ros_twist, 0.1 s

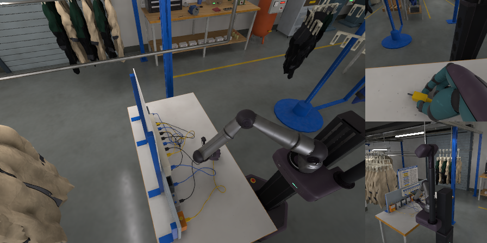R 373 -337 14, -24 -57 -79, -92 38 0, 3, tips 16 34 125, 15 61 126, 6 44 71, -10 40 63, -21 39 57. Base. Camera 814 190 1087, -24 -60 -76, -94 35 1

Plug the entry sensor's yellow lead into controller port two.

twist: {linear: {x: 0.000, y: 0.000, z: 0.000}, angular: {x: 0.00, y: 0.00, z: 0.00}}
gripper: {position: 0.000}
thumb: {thumb_x: 0.000, thumb_y: 0.000, thumb_z: 0.000}
index: {index_x: 0.000, index_y: 0.000, index_z: 0.000}
middle: {middle_x: 0.000, middle_y: 0.001, middle_z: -0.014}
ring: {ring_x: 0.001, ring_y: -0.001, ring_z: -0.017}
little: {little_x: -0.002, little_y: 0.001, little_z: -0.012}
cmd_vel: {linear: {x: 0.000, y: 0.000}, angular: {z: 0.00}}
